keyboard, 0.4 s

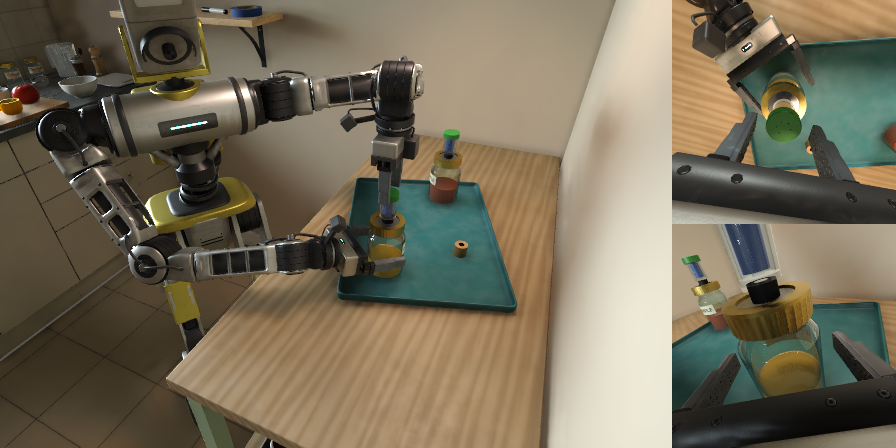R 97 544 689, 92 17 37, 37 0 -93, 110. L 98 405 690, 0 100 0, 40 0 92, 62. Base. Camera 616, -1 58 82, 100 2 0

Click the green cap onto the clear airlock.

R> a52 r9 s20 L> a20 r38 w23
